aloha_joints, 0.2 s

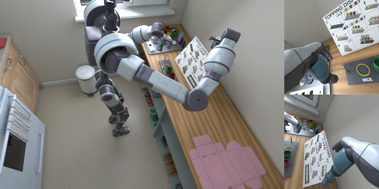R joints 79 48 -53 97 83 -77 -8, 724 -194 1231, 1 0 -100, 64 77 0, 119, tips 21 -14 152, 30 130 154, 6 130 155. L joints 24 30 -22 129 13 -99 41, 563 193 993, 1 0 -100, -99 -15 -1, 67, tips 21 -14 153, 30 -102 155, 6 -102 155. Torso joints 563. Base. Camera -134 -870 2012, 24 51 -83, 94 -34 7
[0.422, 0.527, -0.384, 2.249, 0.229, -1.727, 0.714, 0.57, 0.021, -0.014, 0.153, 0.030, -0.102, 0.155, 0.006, -0.102, 0.155, 1.384, 0.833, -0.928, 1.688, 1.457, -1.336, -0.133, 1.00, 0.021, -0.014, 0.152, 0.030, 0.130, 0.154, 0.006, 0.130, 0.155, 0.563, 0.000, 0.000, 0.000]

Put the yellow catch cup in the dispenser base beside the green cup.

[0.385, 0.580, -0.288, 2.231, 0.265, -1.700, 0.717, 0.57, 0.021, -0.014, 0.153, 0.030, -0.101, 0.155, 0.006, -0.102, 0.155, 1.384, 0.832, -0.929, 1.687, 1.457, -1.337, -0.133, 1.00, 0.021, -0.014, 0.152, 0.030, 0.130, 0.154, 0.006, 0.130, 0.155, 0.562, 0.000, 0.000, 0.000]
